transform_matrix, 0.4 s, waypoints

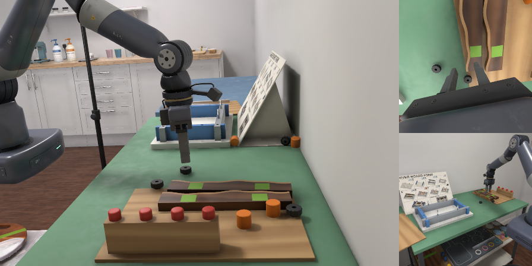R 603 -124 95, 4 0 -100, 15 -99 1, 41. Base. Camera 736 -913 379, -12 95 -28, 99 10 -7
matrix: 0.988 0.147 0.037 0.603 0.148 -0.989 -0.005 -0.124 0.036 0.010 -0.999 0.095; gripper: 0.041
base: 0.000 0.000 0.000

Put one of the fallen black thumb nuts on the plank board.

matrix: 0.980 0.201 0.002 0.584 0.201 -0.980 0.002 -0.023 0.003 -0.001 -1.000 0.064
